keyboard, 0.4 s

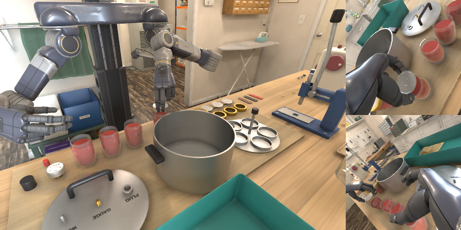R -298 245 415, 62 34 71, 75 0 -66, 80, tips 15 -1 125, 24 94 125, 7 94 125, -10 40 66, -22 39 59. L -46 317 626, 1 100 0, -7 0 100, 55, tips 15 -12 125, 23 -82 126, 6 -81 126, -10 -40 63, -21 -40 57. Base. Camera 450, 0 50 86, 100 0 0

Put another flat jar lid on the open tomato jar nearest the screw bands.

L> f11 w3 x15
